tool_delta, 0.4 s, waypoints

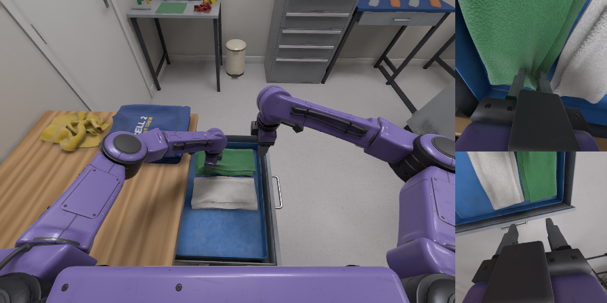R 118 527 386, 0 99 10, 3 -10 99, 60. L -90 754 436, -21 98 6, -3 5 -100, 29. Base. Head 0 56. Camera 1482, 0 83 56, 100 0 0

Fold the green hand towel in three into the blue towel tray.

L500499500500500500492 B500500500
